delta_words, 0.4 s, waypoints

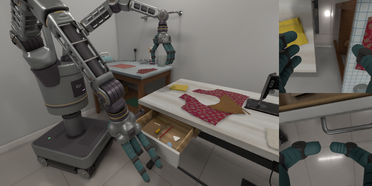R -53 510 477, 15 97 18, 62 4 -78, 20, tips 0 -26 208, 37 164 206, 0 23 210, -37 164 206. L 194 179 1157, 0 100 0, -74 0 68, 139, tips 0 86 232, 37 -82 235, 0 -82 235, -37 -82 235. Camera 514, -1 39 92, 100 2 0

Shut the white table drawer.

R down 8 away 1 tipnear 1 open 1t500500500i500501500m500499500r500500500 L away 1 tipaway 0 open 1t500500500i500500500m500500500r500500500
